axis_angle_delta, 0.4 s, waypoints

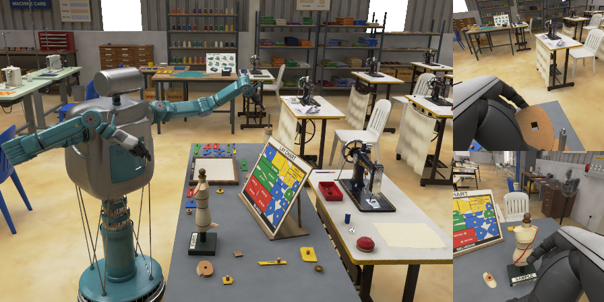R 489 -198 335, 1 58 -82, 100 0 1, 41, tips 15 8 125, 15 85 126, 6 43 74. L 368 778 336, 38 43 -82, 76 -65 0, 47, tips 15 -5 124, 15 -89 125, 7 -45 63. Base. Camera 1617 -1111 854, -59 74 -33, 78 62 1

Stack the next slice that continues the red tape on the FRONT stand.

right position: 0.0 0.0 0.0; thumb: 0.0 0.0 0.0; index: 0.0 0.0 0.0; middle: 0.0 0.0 0.0
left position: 3.0 3.4 -1.6; rotation: -0.09 0.98 0.20 1.2; gripper: 3.2; thumb: -0.1 -1.4 0.0; index: 0.1 1.3 0.0; middle: 0.0 0.0 0.0
base: 0.0 0.0 0.0
